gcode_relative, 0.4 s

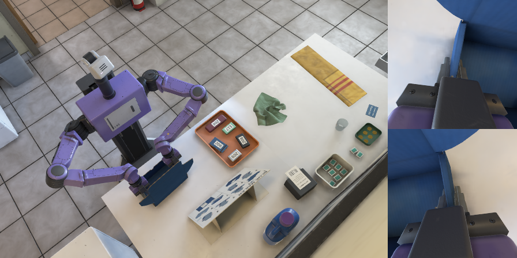R 506 -162 25, 49 1 -87, 5 -100 1, 14. L 490 74 26, 49 6 -87, 7 -100 -3, 15. Base. Camera 1125 -176 1637, -42 26 -87, 64 77 -8

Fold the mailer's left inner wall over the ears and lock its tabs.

T1 G91 G1 X0.0 Y0.0 Z0.0 A0.0 B0.0 C0.0 S11.9
T2 G91 G1 X0.3 Y-1.1 Z7.2 A-1.0 B-0.4 C-0.4 S12.0
